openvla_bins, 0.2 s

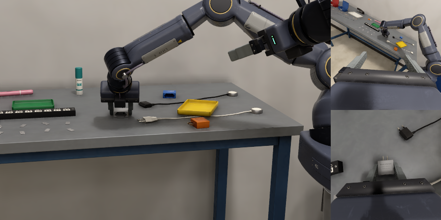R -135 2 1639, -4 57 82, 100 0 5, 45. L 177 -125 1034, -48 14 87, 79 -37 49, 110. Camera 1304, 2 -96 -26

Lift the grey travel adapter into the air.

130 120 126 128 128 128 80 128 129 132 127 131 128 162
